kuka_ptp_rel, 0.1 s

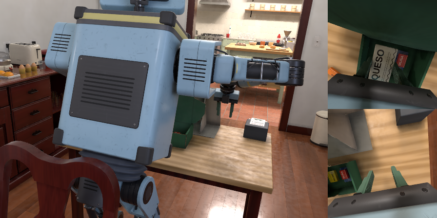R joints 106 62 -100 117 74 -73 57, 455 -297 174, 17 1 -98, 3 -100 0, 49. L joints 81 17 -83 104 53 -94 85, 427 18 111, 17 1 -99, 3 -100 -1, 54. Torso joints 460. Base. Camera -888 -442 619, 90 31 -32, 34 -94 5

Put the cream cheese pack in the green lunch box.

L: PTP_REL {A1 -1.36, A2 -0.28, A3 -0.82, A4 -1.90, A5 -1.56, A6 1.81, A7 -0.77}
L: GRIP(48.3)
